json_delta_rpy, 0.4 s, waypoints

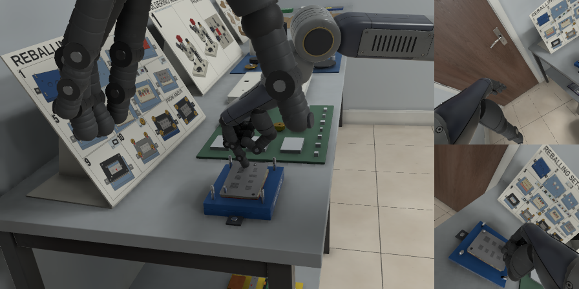R 447 -127 54, 0 0 -100, 100 0 0, 0, tips 21 44 81, 17 48 124, 6 44 74, -10 41 66, -22 39 59. L 362 290 302, 0 0 -100, -100 0 0, 96, tips 15 12 123, 21 -106 124, 4 -106 125, -13 -107 122, -28 -104 102. Base. Camera 272 521 390, 30 -86 -41, -95 -29 -9

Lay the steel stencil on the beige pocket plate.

{"right": {"position": {"x": -6.8, "y": -0.7, "z": -4.7}, "thumb": {"thumb_x": -0.2, "thumb_y": 0.3, "thumb_z": -0.3}, "index": {"index_x": 0.6, "index_y": -0.9, "index_z": -0.5}, "middle": {"middle_x": 0.7, "middle_y": 0.0, "middle_z": 0.5}, "ring": {"ring_x": 0.0, "ring_y": 0.0, "ring_z": -0.1}, "little": {"little_x": 0.0, "little_y": 0.0, "little_z": -0.1}}, "base": {"forward": 0.0, "left": 0.1, "turn_left": 0.0}}
